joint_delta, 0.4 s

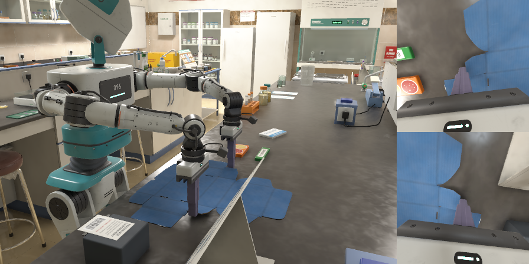R joints 97 34 -108 64 101 -80 29, 586 -277 26, 0 -1 -100, -1 -100 1, 0. L joints 93 14 -100 58 97 -83 43, 586 105 28, 0 0 -100, -1 -100 0, 0. Torso joints 385. Base. Camera 937 -1098 544, -36 89 -29, 93 38 0

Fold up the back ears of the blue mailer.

R492510500498499509487501 L488516507511490507494501 T501 B500500500
